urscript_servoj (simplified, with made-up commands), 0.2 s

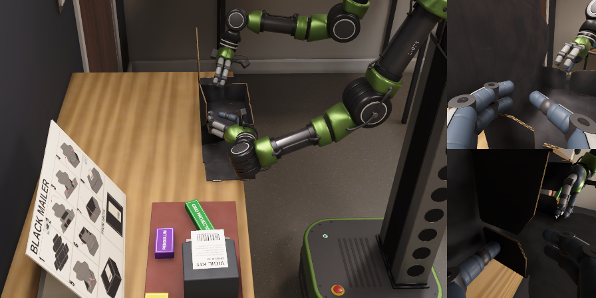R joints 9 10 84 23 -79 -96, 590 -134 963, 25 86 -44, -18 49 85, 55, tips 0 -36 146, 12 35 147, -12 36 147. L joints 8 16 55 78 -101 -26, 594 63 986, 56 -83 -4, -82 -55 -15, 20, tips 0 19 145, 12 -18 147, -12 -18 147. Torso joints 758. Base. Camera 640 1461 1974, -4 -78 -62, -100 4 1
right: servoj([0.1594, 0.1721, 1.4652, 0.4093, -1.3782, -1.6692])
right: rq_move(143)
right: set_thumb([0.000, -0.036, 0.146])
right: set_index([0.012, 0.035, 0.147])
right: set_middle([-0.012, 0.036, 0.147])
left: servoj([0.1472, 0.2824, 0.9629, 1.3673, -1.7662, -0.4471])
left: rq_move(214)
left: set_thumb([0.000, 0.019, 0.145])
left: set_index([0.012, -0.018, 0.147])
left: set_middle([-0.012, -0.018, 0.147])
set_torso([0.758])
set_base([0.000, 0.000, 0.0000])

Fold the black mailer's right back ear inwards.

right: servoj([0.0615, 0.1435, 1.4625, 0.3898, -1.2223, -1.6759])
right: rq_move(144)
right: set_thumb([0.000, -0.036, 0.145])
right: set_middle([-0.012, 0.037, 0.147])
left: servoj([0.1480, 0.2934, 0.9125, 1.3673, -1.7656, -0.4827])
left: rq_move(210)
left: set_thumb([0.000, 0.021, 0.146])
left: set_index([0.012, -0.018, 0.146])
left: set_middle([-0.012, -0.019, 0.147])
set_torso([0.757])
